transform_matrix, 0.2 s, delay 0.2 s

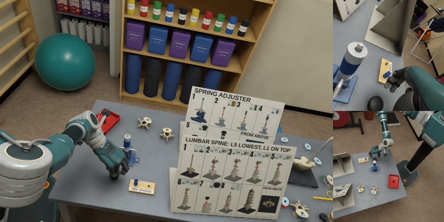R 491 -213 74, 0 1 -100, 80 -60 -1, 48, tips 15 15 124, 24 78 125, 6 78 125, -10 40 66, -21 39 60. Base. Camera 426 -710 846, 31 67 -67, 95 -27 16
matrix: 0.602 0.799 -0.002 0.491 0.799 -0.602 0.008 -0.213 0.005 -0.006 -1.000 0.074; gripper: 0.048; thumb: 0.015 0.015 0.124; index: 0.024 0.078 0.125; middle: 0.006 0.078 0.125; ring: -0.010 0.040 0.066; little: -0.021 0.039 0.060
base: 0.000 0.000 0.000

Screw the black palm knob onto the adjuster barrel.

matrix: 0.604 0.797 -0.001 0.491 0.797 -0.604 0.008 -0.212 0.006 -0.006 -1.000 0.055; gripper: 0.049
